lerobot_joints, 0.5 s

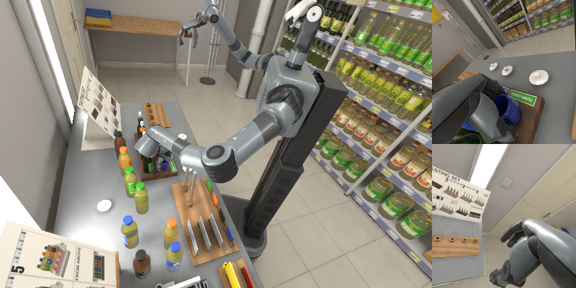R joints 31 65 4 114 60 -100 32, 559 -382 455, -1 0 -100, 100 -8 -1, 60, tips 17 9 124, 27 85 125, 6 85 125, -13 40 67. L joints 44 58 -63 92 108 -55 -71, 507 175 54, -3 -2 -100, 9 100 -3, 60, tips 17 -9 124, 27 -85 125, 6 -85 125, -13 -40 67. Torso joints 768. Base. Camera 281 859 815, 0 -77 -64, -98 -14 17
{"right_j1.pos": 31.0, "right_j2.pos": 65.2, "right_j3.pos": 4.2, "right_j4.pos": 114.2, "right_j5.pos": 60.4, "right_j6.pos": -99.8, "right_j7.pos": 31.7, "right_grip.pos": 62, "right_thumb_x.pos": 17.0, "right_thumb_y.pos": 8.8, "right_thumb_z.pos": 123.6, "right_index_x.pos": 27.0, "right_index_y.pos": 85.0, "right_index_z.pos": 124.8, "right_middle_x.pos": 5.6, "right_middle_y.pos": 84.9, "right_middle_z.pos": 124.5, "right_ring_x.pos": -13.1, "right_ring_y.pos": 40.2, "right_ring_z.pos": 66.6, "left_j1.pos": 43.6, "left_j2.pos": 58.4, "left_j3.pos": -63.1, "left_j4.pos": 91.9, "left_j5.pos": 108.1, "left_j6.pos": -55.4, "left_j7.pos": -70.7, "left_grip.pos": 62, "left_thumb_x.pos": 16.6, "left_thumb_y.pos": -8.6, "left_thumb_z.pos": 123.5, "left_index_x.pos": 27.0, "left_index_y.pos": -84.7, "left_index_z.pos": 124.8, "left_middle_x.pos": 5.6, "left_middle_y.pos": -84.9, "left_middle_z.pos": 124.5, "left_ring_x.pos": -13.1, "left_ring_y.pos": -40.2, "left_ring_z.pos": 66.5, "t1.pos": 767.9, "forward.pos": 0.0, "left.pos": 0.0, "turn_left.pos": 0.0}

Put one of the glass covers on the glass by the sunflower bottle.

{"right_j1.pos": 31.0, "right_j2.pos": 65.2, "right_j3.pos": 4.3, "right_j4.pos": 114.2, "right_j5.pos": 60.5, "right_j6.pos": -99.9, "right_j7.pos": 31.8, "right_grip.pos": 62, "right_thumb_x.pos": 17.1, "right_thumb_y.pos": 8.3, "right_thumb_z.pos": 123.6, "right_index_x.pos": 26.7, "right_index_y.pos": 84.4, "right_index_z.pos": 124.7, "right_middle_x.pos": 5.6, "right_middle_y.pos": 85.1, "right_middle_z.pos": 124.5, "right_ring_x.pos": -13.2, "right_ring_y.pos": 40.2, "right_ring_z.pos": 66.6, "left_j1.pos": 46.3, "left_j2.pos": 63.6, "left_j3.pos": -62.3, "left_j4.pos": 98.1, "left_j5.pos": 110.3, "left_j6.pos": -56.7, "left_j7.pos": -66.8, "left_grip.pos": 50, "left_thumb_x.pos": 16.6, "left_thumb_y.pos": -17.6, "left_thumb_z.pos": 123.5, "left_index_x.pos": 26.5, "left_index_y.pos": -76.7, "left_index_z.pos": 124.8, "left_middle_x.pos": 5.6, "left_middle_y.pos": -76.4, "left_middle_z.pos": 124.5, "left_ring_x.pos": -13.1, "left_ring_y.pos": -40.2, "left_ring_z.pos": 66.7, "t1.pos": 767.6, "forward.pos": 0.0, "left.pos": 0.0, "turn_left.pos": 0.0}
